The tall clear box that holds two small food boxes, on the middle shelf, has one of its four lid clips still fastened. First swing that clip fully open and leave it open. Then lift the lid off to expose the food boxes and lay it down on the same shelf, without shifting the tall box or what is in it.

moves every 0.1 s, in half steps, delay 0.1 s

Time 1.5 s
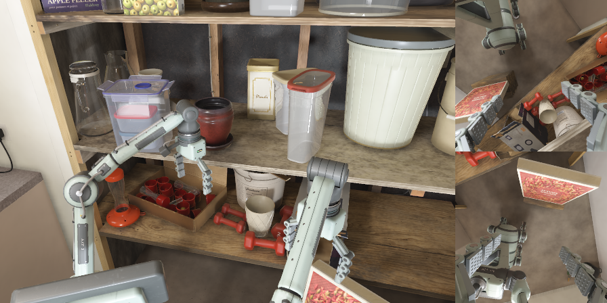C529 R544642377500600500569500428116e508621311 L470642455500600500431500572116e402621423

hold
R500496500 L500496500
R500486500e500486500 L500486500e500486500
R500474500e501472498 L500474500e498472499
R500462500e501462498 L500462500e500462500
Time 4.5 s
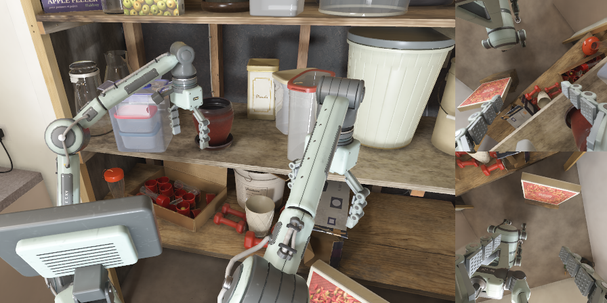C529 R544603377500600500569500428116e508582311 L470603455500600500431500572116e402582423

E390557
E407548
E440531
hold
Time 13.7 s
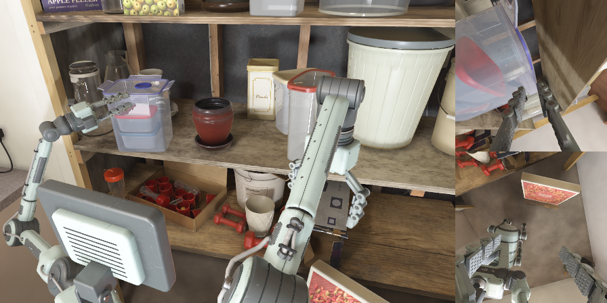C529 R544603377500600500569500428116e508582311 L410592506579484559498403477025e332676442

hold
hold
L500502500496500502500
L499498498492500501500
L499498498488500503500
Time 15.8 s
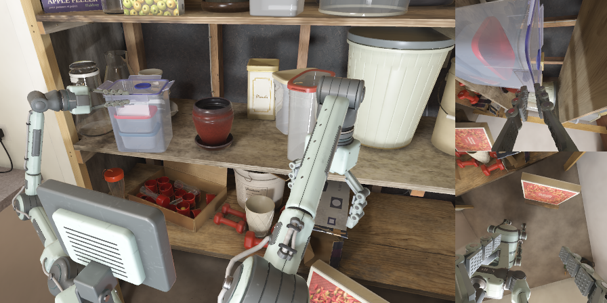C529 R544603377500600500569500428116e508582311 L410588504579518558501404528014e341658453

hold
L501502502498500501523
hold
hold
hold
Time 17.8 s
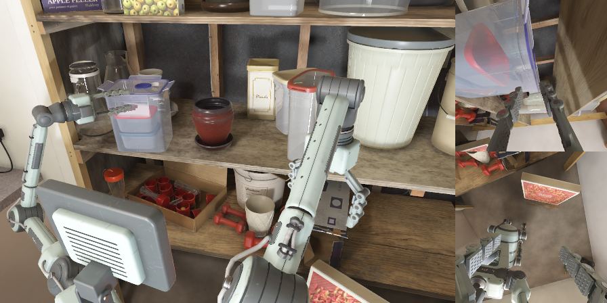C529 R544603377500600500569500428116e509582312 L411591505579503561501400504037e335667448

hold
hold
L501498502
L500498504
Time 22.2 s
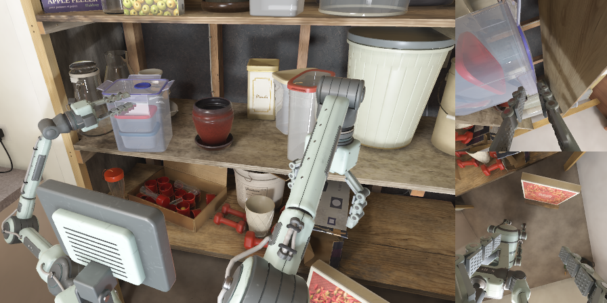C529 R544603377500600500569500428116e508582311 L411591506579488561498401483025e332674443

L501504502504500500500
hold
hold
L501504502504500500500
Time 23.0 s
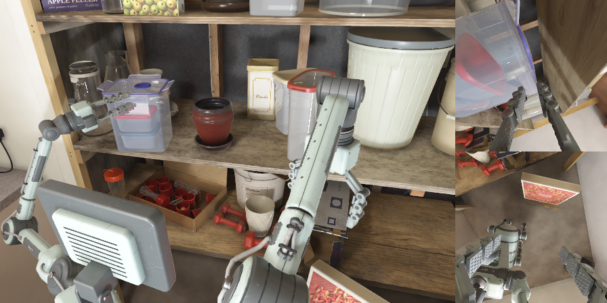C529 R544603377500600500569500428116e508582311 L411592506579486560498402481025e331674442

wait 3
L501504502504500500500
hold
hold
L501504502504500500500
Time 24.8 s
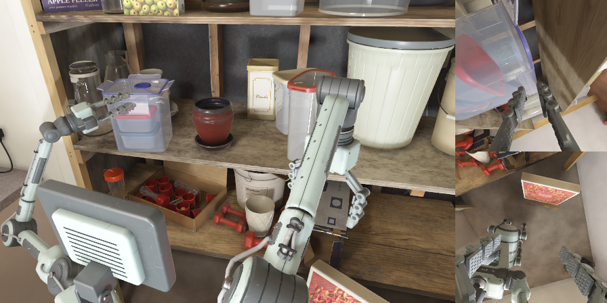C529 R544603377500600500569500428116e508582311 L411592506579484560498403477025e331675441

hold
hold
L501504502504500500500
hold
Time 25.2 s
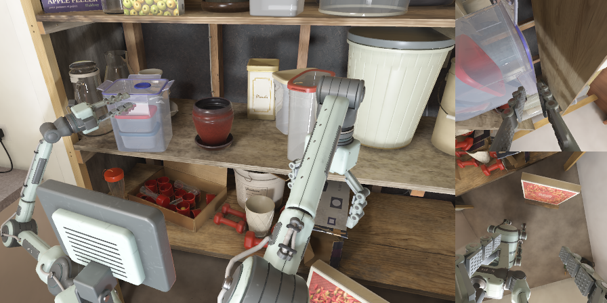C529 R544603377500600500569500428116e508582311 L411592506579483559498403476025e331676441

L501504502504500500500
hold
hold
hold
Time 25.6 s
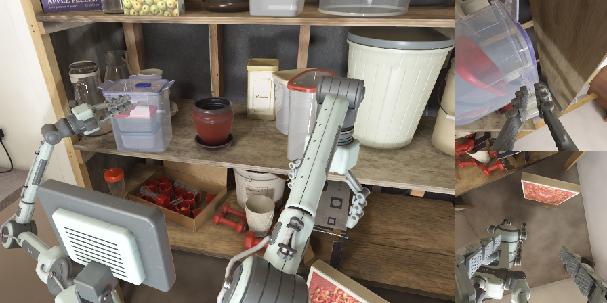C529 R544603377500600500569500428116e508582311 L411593506579482559498404474015e331677440

hold
hold
hold
L500500500500500500522
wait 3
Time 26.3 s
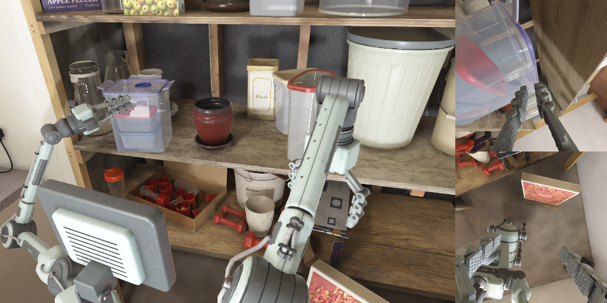C529 R544603377500600500569500428116e509582312 L411593506579482559498404474017e331677440

hold
hold
hold
hold
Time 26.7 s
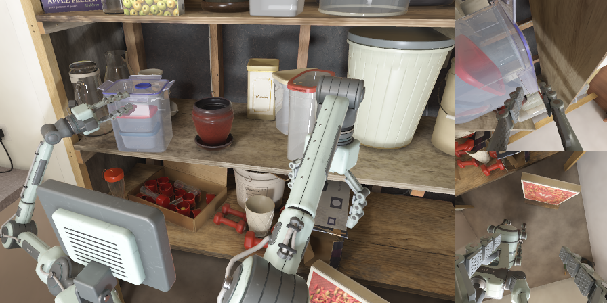C529 R544603377500600500569500428116e508582311 L411592506579482559498404474037e331677440

L500500500498500501500
L500498500492500501500
L500496500485500500500
L499494498477500501500
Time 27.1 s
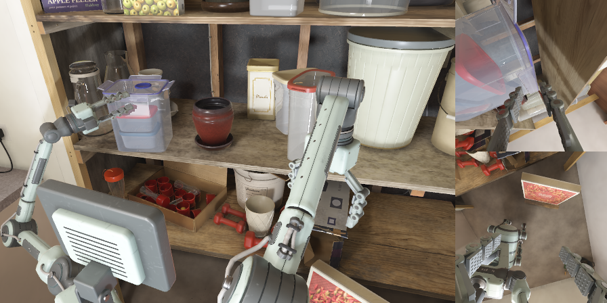C529 R544603377500600500569500428116e508582311 L411592506579485560498403478038e331676441

L500494496473500502500
L500494496477500503500
L501496497486498502500
hold
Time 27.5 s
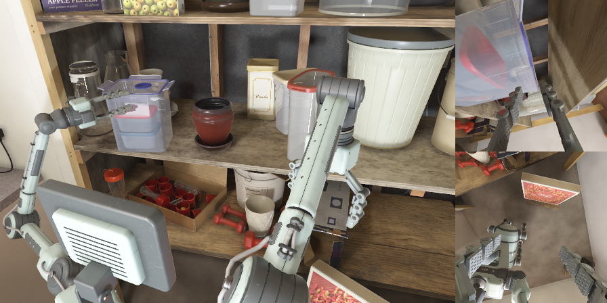C529 R544603377500600500569500428116e508582311 L411591505579496561500400495038e333670445

L500500500498500501500
hold
hold
L499498503
L500498506
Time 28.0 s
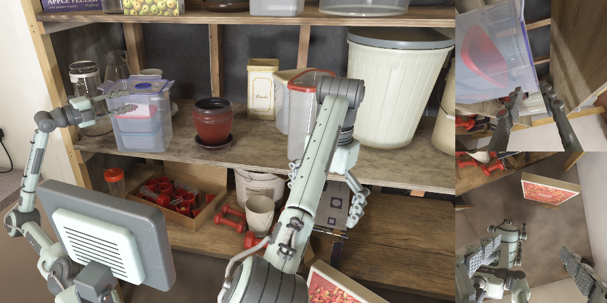C529 R544603377500600500569500428116e508582311 L411591505579498562500400497038e334669445

L501500508502500499500
L501500508
L499500507
L500500506
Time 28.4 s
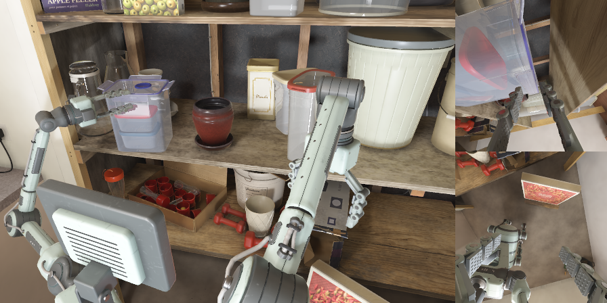C529 R544603377500600500569500428116e508582311 L411591506579497562500400496038e334669446

hold
hold
hold
L499502503500500500478
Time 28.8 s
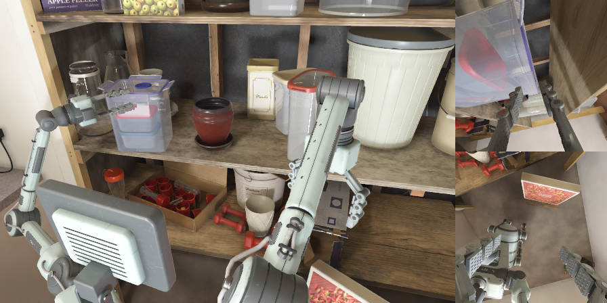C529 R544603377500600500569500428116e508582311 L411591507579497561500400496038e334669446

hold
hold
hold
hold
hold
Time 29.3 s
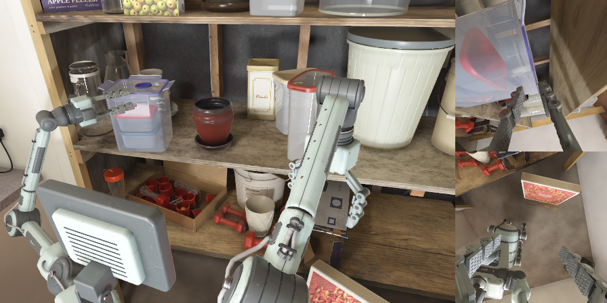C529 R544603377500600500569500428116e508582311 L411591507579497561499400496028e334669446

hold
hold
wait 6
L500504500502500499500
L501506497508500499500
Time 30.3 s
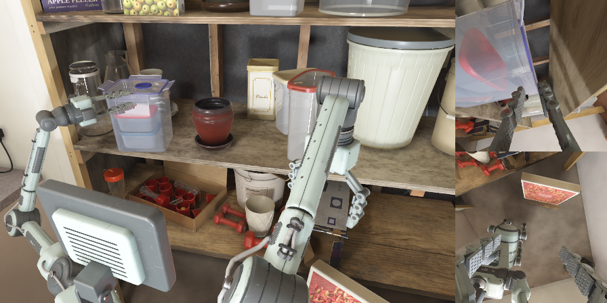C529 R544603377500600500569500428116e509582311 L411591507579497561499400496027e334669446

L501508497513500499500
L500508500517500499500
L501508502517500499500
L501508502515500500500
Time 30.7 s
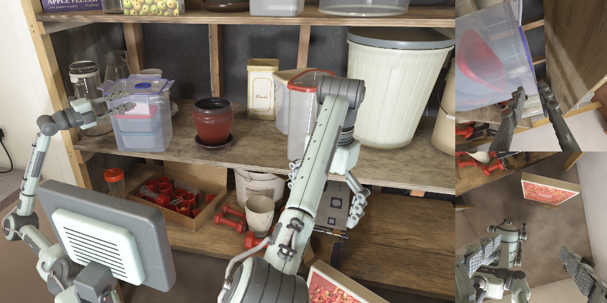C529 R544603377500600500569500428116e509582311 L411591507579491561499401487026e332671444

L502506499513500501500
L500506500511500500500
hold
hold
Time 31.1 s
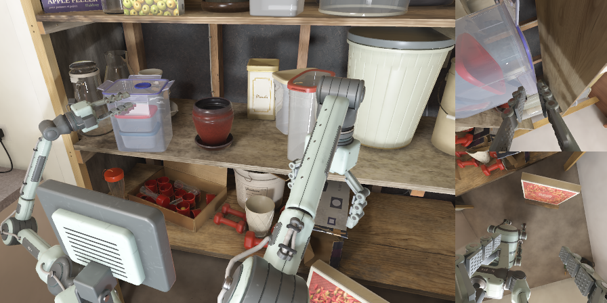C529 R544603377500600500569500428116e509582311 L411592506579486560498402480025e331674441

hold
L501500502498500501500
L502498499494498502500
L501496497492500501500
L500496496488500503500
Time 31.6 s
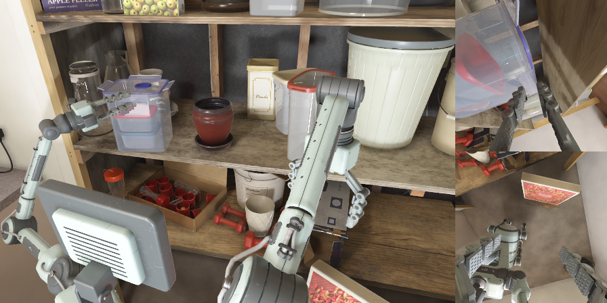C529 R544603377500600500569500428116e509582311 L411591506579487561498402482025e331673442

L500496496484500502500
L500496496478500500500
L498496496472502501500
L498494496468500502500
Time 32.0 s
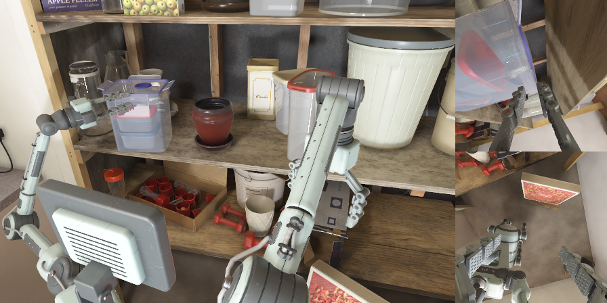C529 R544603377500600500569500428116e509582312 L411591506579495562500400492025e333670444

L500494496464500502500
L500494496460500501500
L501494497462500503500
L502494499468500502500
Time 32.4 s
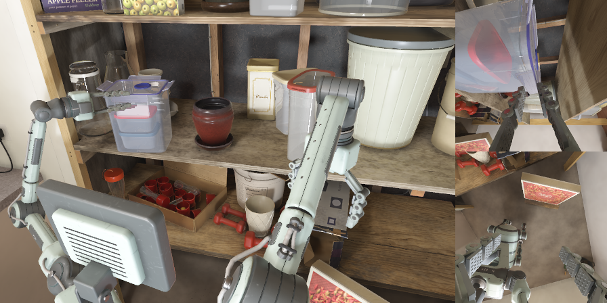C529 R544603377500600500569500428116e508582311 L411590505579513560501402519025e338662450

L500496500480500499500
hold
hold
L500496500485500500500
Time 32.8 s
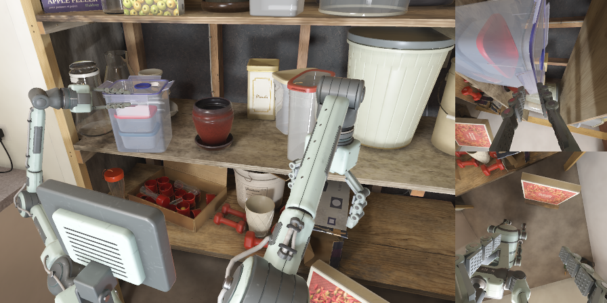C529 R544603377500600500569500428116e508582311 L411589505578523558502406534025e342656454

L500494500470500501500
L500496500478500500500
hold
hold
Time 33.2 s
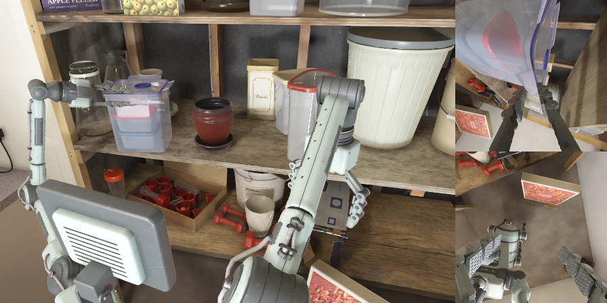C529 R544603377500600500569500428116e508582311 L411588504578531554503411546025e346651456

hold
L501500502500500500529
hold
hold
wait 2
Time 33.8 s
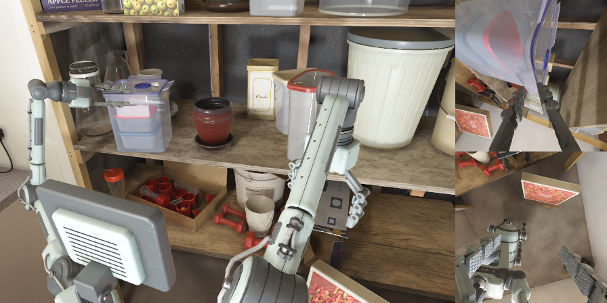C529 R544603377500600500569500428116e509582311 L411588504578531554503411546030e346651456

hold
hold
hold
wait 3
L500500500506500500500
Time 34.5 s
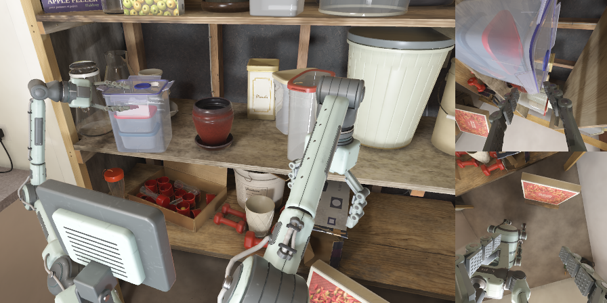C529 R544603377500600500569500428116e509582311 L411588505578531554503411546054e346651456

L500498500514500498500
L500498500525500498500
L500496500533500497500
L501496502535500496500
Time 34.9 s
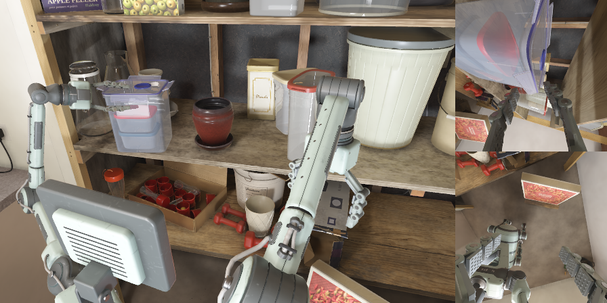C529 R544603377500600500569500428116e509582311 L411588505578524557503407536054e343654455

L501496502533500497500
L499496498532500498500
L500494496528500499500
L501488491521500498500
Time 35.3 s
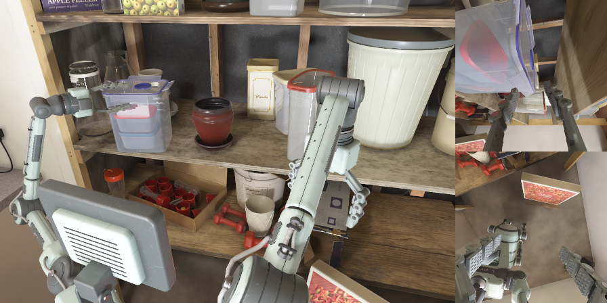C529 R544603377500600500569500428116e509582312 L411587505578507562501401511054e338662450

L498482486513500499500
L498478484506500500500
L499476487504500498500
L500478494
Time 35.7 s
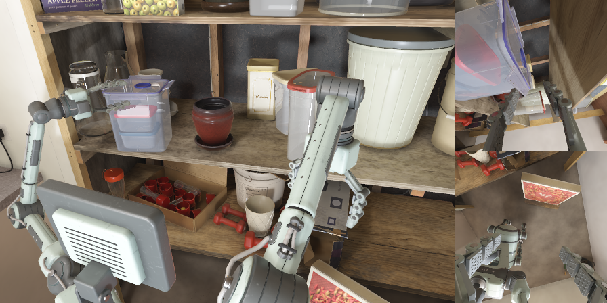C529 R544603377500600500569500428116e509582312 L411583502578500562500400500055e337663449

L500480496
L498484494
L494490492498498501500
L487496490494490502500
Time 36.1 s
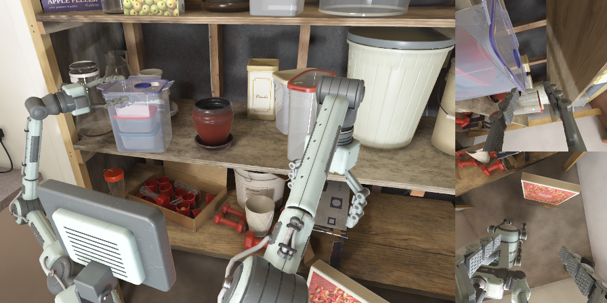C529 R544603377500600500569500428116e509582311 L411579501578499562500400499054e339660451

L479500487488482503500
L473500483484476502500
L472500484482474503500
L475502486484478502500
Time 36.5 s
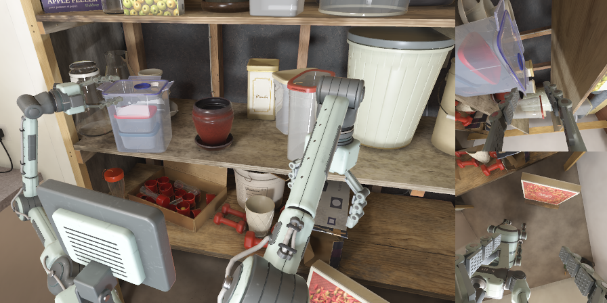C529 R544603377500600500569500428116e509582311 L406579498570506571501400507054e341657453

L481502491488484503500
hold
L497500499498498501500
L500500500
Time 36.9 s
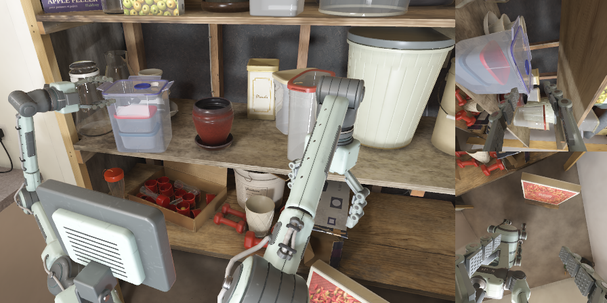C529 R544603377500600500569500428116e509582312 L402579495561513578501401516054e344653455

hold
L503500501500500500465
L505506507
L509514511
L517522519
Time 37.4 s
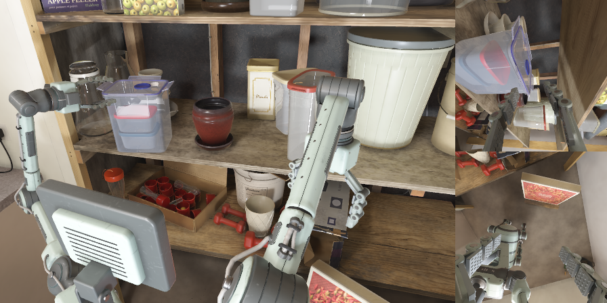C529 R544603377500600500569500428116e509582311 L403579496561514578501401517054e344653455

L521526526
L523522530498502501500
L523514530
L521508526500500500500
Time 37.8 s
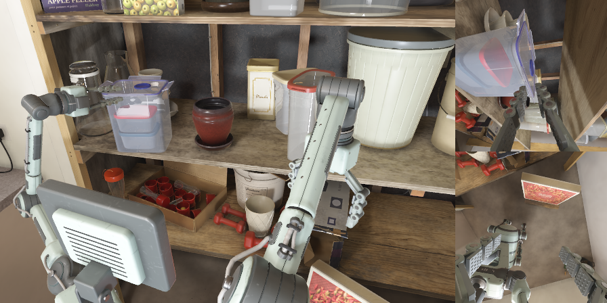C529 R544603377500600500569500428116e509582311 L407584501561514578501401517019e342656454

L517504519
L510502513
L505500507
L502500504
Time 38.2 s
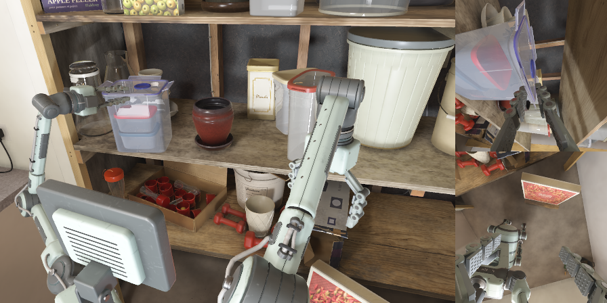C529 R544603377500600500569500428116e509582311 L411585506561514578501401517019e342656454

hold
hold
L501502502500500500480
hold
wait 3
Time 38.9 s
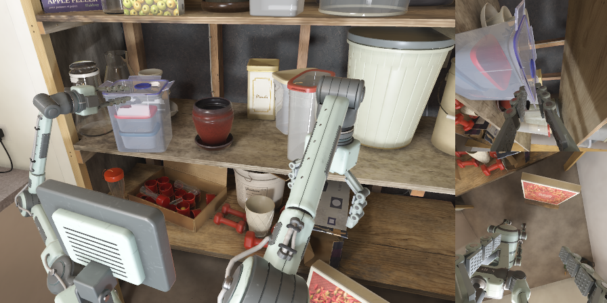C529 R544603377500600500569500428116e509582311 L411585506561514578501401517019e342656454

hold
hold
hold
hold
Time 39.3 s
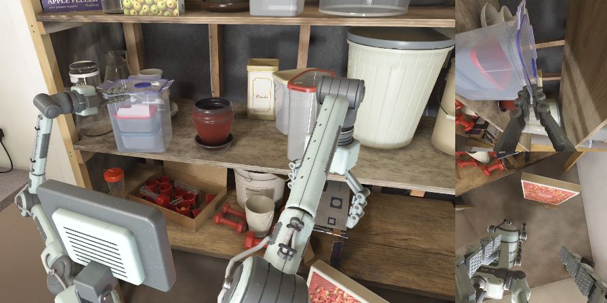C529 R544603377500600500569500428116e509582311 L411585506561514578501402517004e342656454

L498502501
hold
L500504500
L500504500
hold
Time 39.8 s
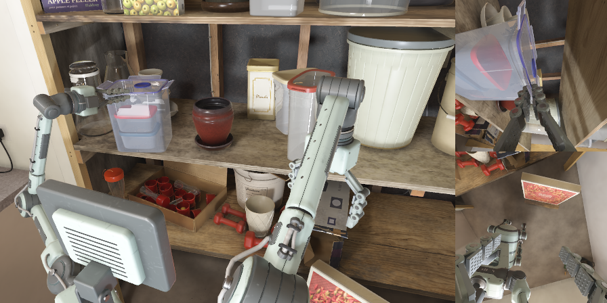C529 R544603377500600500569500428116e509582311 L411586506561514578501401517004e342656454

L501500502496500500500
L501496502491500499500
L500490500487500501500
L500484500486500502500
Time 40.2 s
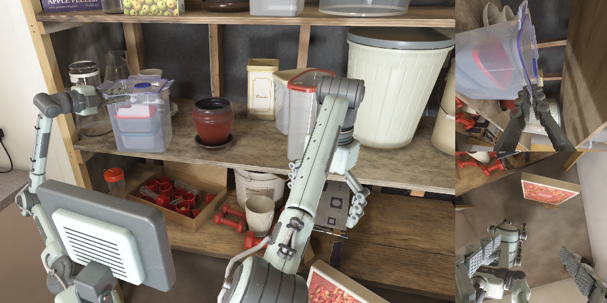C529 R544603377500600500569500428116e509582311 L411586506561517577501402520004e343655455

L500484500487500501500
L500490500499500498500
L499496498514500498500
L499500498523500497500
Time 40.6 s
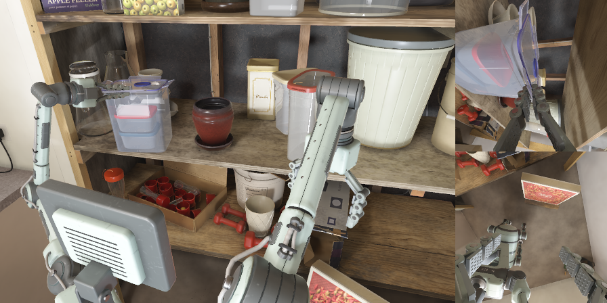C529 R544603377500600500569500428116e509582311 L411583506561522576502404527004e347650457

L500502500527500498500
L500502500530500499500
L500500500527500498500
L499494498523500497500
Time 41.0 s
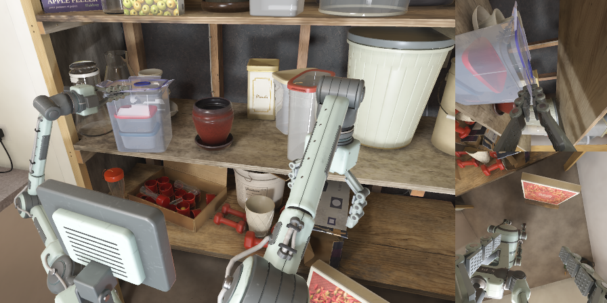C529 R544603377500600500569500428116e509582311 L411583506561506579501400507004e341658453

L499490498517500499500
L502488499
L501486502
L500490500502500499500
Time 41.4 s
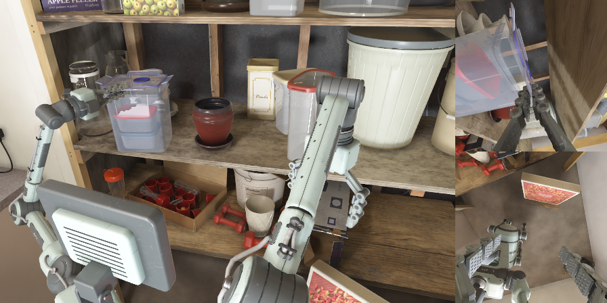C529 R544603377500600500569500428116e509582312 L411582506561496579500400495004e338661450

hold
hold
hold
L502496499502500499500
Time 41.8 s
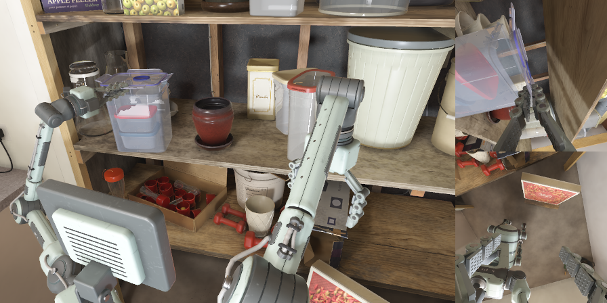C529 R544603377500600500569500428116e509582311 L411580506561496579500400495004e338660451

L506492498504500498500
L515484494504502500500
L523478488504502500500
L538468482
